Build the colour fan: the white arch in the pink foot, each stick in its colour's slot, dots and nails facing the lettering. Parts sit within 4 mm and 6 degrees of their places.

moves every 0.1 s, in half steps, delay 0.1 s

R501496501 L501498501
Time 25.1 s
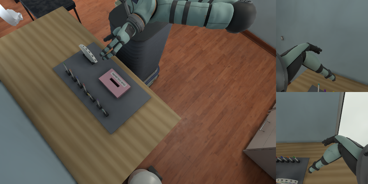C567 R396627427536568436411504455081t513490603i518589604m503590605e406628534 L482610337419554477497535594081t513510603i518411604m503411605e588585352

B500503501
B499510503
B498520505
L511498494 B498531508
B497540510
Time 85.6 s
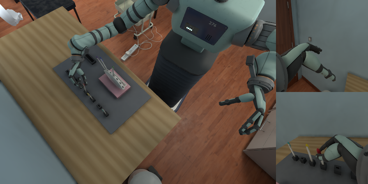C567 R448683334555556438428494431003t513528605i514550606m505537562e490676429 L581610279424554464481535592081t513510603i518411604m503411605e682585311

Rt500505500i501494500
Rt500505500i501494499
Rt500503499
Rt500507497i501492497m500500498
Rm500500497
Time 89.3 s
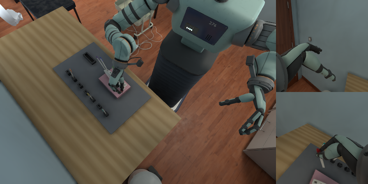C567 R497665319524594474429498430000t513532605i513546606m505535556e481663408 L581611279424554464481535592081t513510603i518411604m503411605e682585311

R552508495519498515500
R535510501516500513500
R521510510511500508500
R514506514506500503500
R506502511503500500500
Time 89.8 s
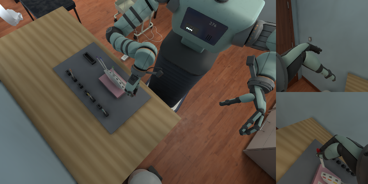C567 R510669318510599490429500429000t513532605i513546606m505535556e485660395 L581611278424554464481535592081t513510603i518411604m503411605e683585311

hold
R500498503
hold
hold
R500502511497504503500
R499506521494506506500
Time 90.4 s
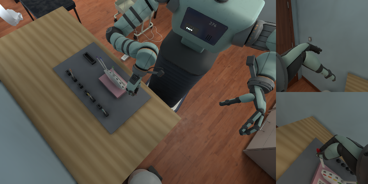C567 R511669319510599491429501429000t513532605i513546606m505535556e485660395 L581611278424554464481535592081t513510603i518411604m503411605e683585311

R499504521493506507500
R499502516493506507500
R497506511496506507500
R494508511
R493508513499502501500
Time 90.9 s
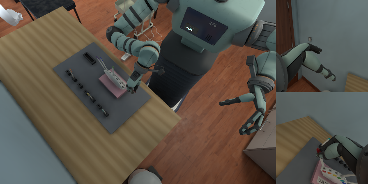C567 R510672323503599485425493434000t513532605i513546606m505535556e485662398 L581610279424554464481535592081t513510603i518411604m503411605e683585311

R492508511
R489510514
R487512516
R487514516
R490512513
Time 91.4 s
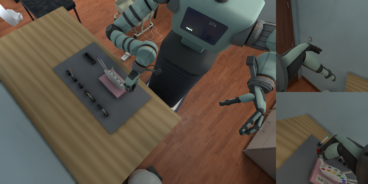C567 R507675326503599485425492434000t513532605i513546606m505535556e484664404 L581611279424554464481535592081t513510603i518411604m503411605e683585311

hold
R499500504
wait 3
R500496503
hold
Rt501504499i501496499
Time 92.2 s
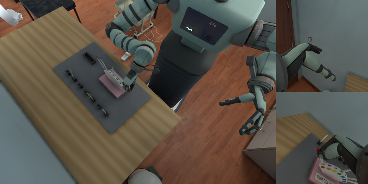C567 R505677327503599485425492434000t513532605i513546606m505535556e483664407 L581611278424554464481535592081t513510603i518411604m503411605e683585311

Rt501500500i500499500
Rt500499500i500501500
Rt500498500i500501500
Rt500498500i500502500
Rt500498500i499507501
Rt500493499i499512499m500501502
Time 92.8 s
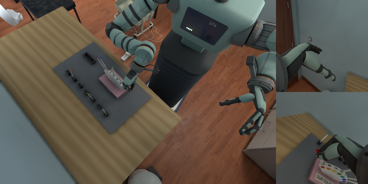C567 R505677327503599485425492434000t513529605i514546606m505535556e483664407 L581611278424554464481535592081t513510603i518411604m503411605e683585311

Rt500492499i499514499m500501504
Rt500495499i499509499m501500502
Ri500502499m501500502
Rm500500502
Rt500501500
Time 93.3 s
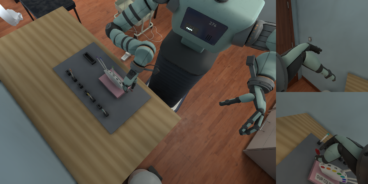C567 R505677327503599485425492434011t513522604i513557606m506535560e483664407 L581611279424554464481535592081t513510603i518411604m503411605e683585311

Ri500499500
Rm500501501
hold
Rm500501501
Rm500501501
R503488500
R506472497
R493460499496498496500
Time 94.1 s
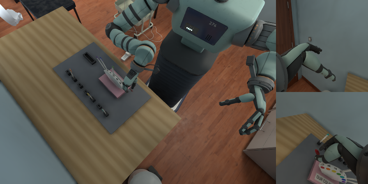C567 R506675327503599485425492434011t513523604i513556605m505536562e483664406 L581610279424554464481535592081t513510603i518411604m503411605e683585311

R470452502489496489500
R439456513481496485500
R413468526480498483500
R399480538481498485500
R396490543484498487500
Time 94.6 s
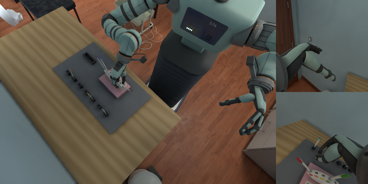C567 R491666329515595473426493433011t513523604i513556605m505536562e477660416 L581611278424554464481535592081t513510603i518411604m503411605e683585311

R397494545487498487500e501500588
R399498546487498487500e508502575
R400500548487498490500e511502566
R401502549487498490500e510502552
R403504550487498490500e512502539
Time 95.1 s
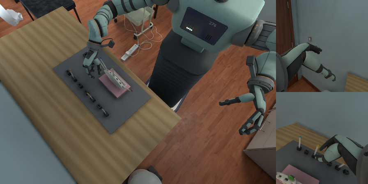C567 R463665341527588462427494432011t513523604i513556605m505536562e477659439 L581610279424554464481535592081t513510603i518411604m503411605e683585311

R403506550487498490500e510504527
R403510550487498490500e506504514
R404514552487498487500e501504501
R409516550486498486500e500504489
R416520546483498486500
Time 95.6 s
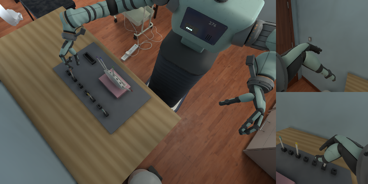C567 R436668354539579452427494431011t513523604i513556605m505536562e478659446 L581610279424554464481535592081t513510603i518411604m503411605e682585311

R432524535483496486500
R456526522486496486500
R479524510489498489500
R497520500493500493500
R504512496496500496500
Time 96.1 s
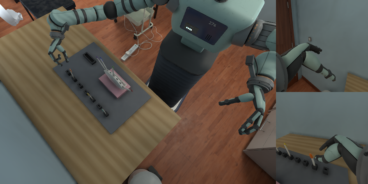C567 R422675360550565443429494430011t513523604i513556605m505536562e478660440 L581610279424554464481535592081t513510603i518411604m503411605e682585311

hold
hold
R503496500
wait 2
R513506493
R522516483
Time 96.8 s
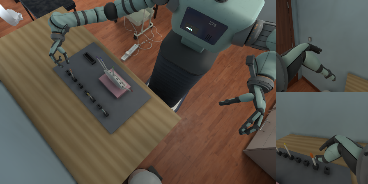C567 R423676360551564442429494430011t513523604i513556605m505536562e478661439 L581610279424554464481535592081t513510603i518411604m503411605e682585311

R524520479500502503500
R521520481
R518516484
R513510487
R507504493
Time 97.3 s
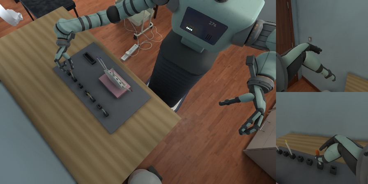C567 R428682355550565442428493431011t513523604i513556605m505536562e481666438 L581610279424554464481535592081t513510603i518411604m503411605e682585311

R504500499
hold
hold
hold
Rt500504500i500495500
hold
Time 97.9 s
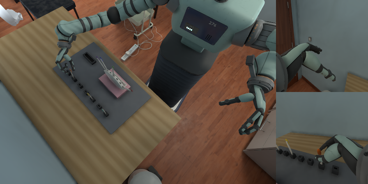C567 R428683354550565442428493431010t513523604i513556605m505536562e482667438 L581610279424554464481535592081t513510603i518411604m503411605e682585311

Rt500504500i500495500
Rt500504500i501494500
Rt500504500i501494500
Rt500504500i501494500
Rt499504500i500494499
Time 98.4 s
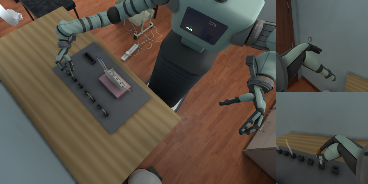C567 R428683354550565442428493431000t513529604i514548606m505537562e482667438 L581610279424554464481535592081t513510603i518411604m503411605e682585311

hold
Rt500504499i500495498m500500499
Rt501507497i501493497m500500497
hold
Rt501508498i501492498m500500497
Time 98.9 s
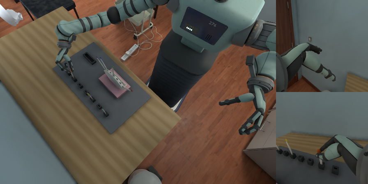C567 R428683354550565442428493431000t513531604i514545605m505537561e482667438 L581610279424554464481535592081t513510603i518411604m503411605e682585311

Rm500500497
hold
hold
Rm499498499
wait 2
Rm500499500
hold
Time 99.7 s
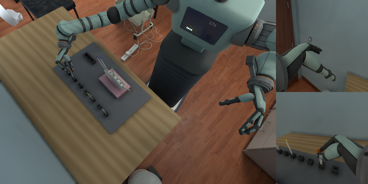C567 R428683354550565442428493431000t513531605i514545606m505534557e482667438 L581610279424554464481535592081t513510603i518411604m503411605e682585311

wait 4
R503484503
R503472503
R503466503
R506462503
R516456501501500501500
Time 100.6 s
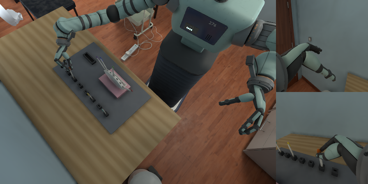C567 R429677354549565442428493431000t513531605i514545606m505534557e481665439 L581610279424554464481535592081t513510603i518411604m503411605e682585311

R528450500504500504500
R554448488510500507500
R579450474514500511500e496484524
R592456464516500513500e494486514
R599464457516500513500e487482502
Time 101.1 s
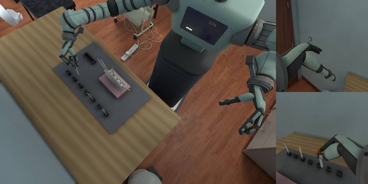C567 R442665350544573448428494431000t513531605i514545606m505534557e480661446 L581610279424554464481535592081t513510603i518411604m503411605e682585311

R600470452516500510500e483480486
R599474451516500510500e481480470
R599478448514500511500e480480458
R600480450513500510500e478482445
R601482451513500510500e478482431
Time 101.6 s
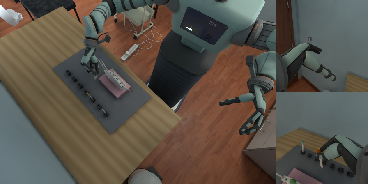C567 R469659338535584459428496431000t513531605i514545606m505534557e475656441 L581610279424554464481535592081t513510603i518411604m503411605e682585311

R600486452514500511500e482480418
R594490458516500510500e488480412
R590492465516500510500e494480412
R579498477514500511500
R562502488514500511500
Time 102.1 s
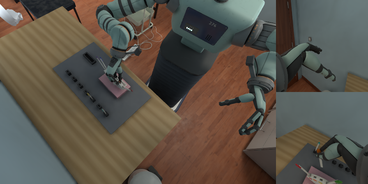C567 R494658327525593471428498431000t513531605i514545606m505534557e472650419 L581611278424554464481535592081t513510603i518411604m503411605e682585311

R542506500510500507500
R526508508506498503500
R511504511
hold
hold
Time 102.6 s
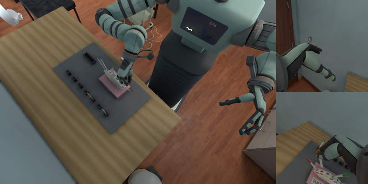C567 R502660327520595477428498431000t513531605i514545606m505534557e472648411 L581610279424554464481535592081t513510603i518411604m503411605e683585311

hold
R500496500501500501500
hold
hold
hold
R503504511497506503500
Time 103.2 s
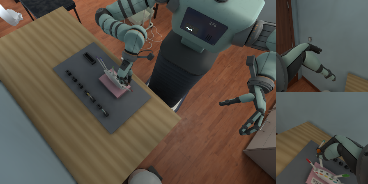C567 R502660327519596478428499431000t513531605i514545606m505534557e472647410 L581611278424554464481535592081t513510603i518411604m503411605e683585311

R504510518494510503500
R503510514493508504500
R502506510494508506500
R499506510496508504500
R496510510
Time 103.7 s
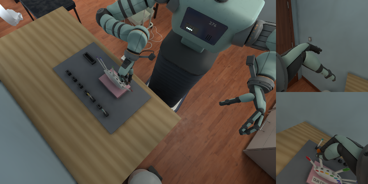C567 R503662330515595473424493436000t513531605i514545606m505534557e472650413 L581610279424554464481535592081t513510603i518411604m503411605e683585311

R496512510499502501500
R494512509
R493514510
R492518511
R493516510
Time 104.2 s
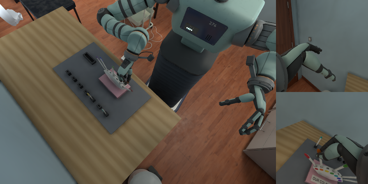C567 R501666332513595471422492438000t513531605i514545606m505534557e473652417 L581610279424554464481535592081t513510603i518411604m503411605e683585311

R493514510
R496508507
hold
hold
hold
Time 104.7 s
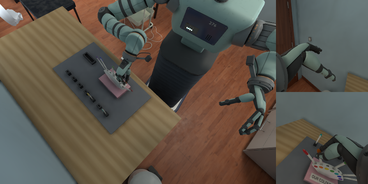C567 R499670333513595471422492438000t513531605i514545606m505534557e473654420 L581610279424554464481535592081t513510603i518411604m503411605e683585311

hold
Rt501505499i501495499
Rt500501500i500499500
Rt500499500i500501500
Rt500499500i500502500
Rt500498500i499503500
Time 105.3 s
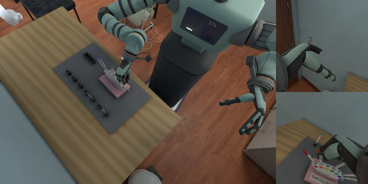C567 R499670333513595471422492438000t513529605i514545606m505534557e473654420 L581610279424554464481535592081t513510603i518411604m503411605e682585311

Rt500498499i499504500
Rt500494499i498512499m500501502
Rt500491499i498517499m500501503
Rt500494500i499513500
Rt500499500i500504499
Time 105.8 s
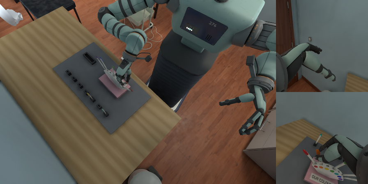C567 R499670333513595471422492438011t512522604i512556605m505535559e473654420 L581610279424554464481535592081t513510603i518411604m503411605e682585311

Rm501500502
Ri500496499
Ri500498500
Rm500501501
hold
R501490501
R503474503m500501501
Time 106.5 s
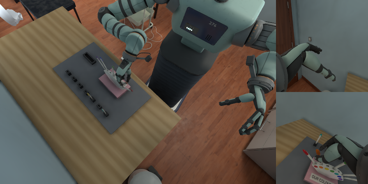C567 R499670333513595471422492438011t513522605i513556605m505536562e473654420 L581610279424554464481535592081t513510603i518411604m503411605e682585311

R501458499503500503500
R497446489511500508500
R491446477521498513500
R486454463527498518500
R481462454531498522500
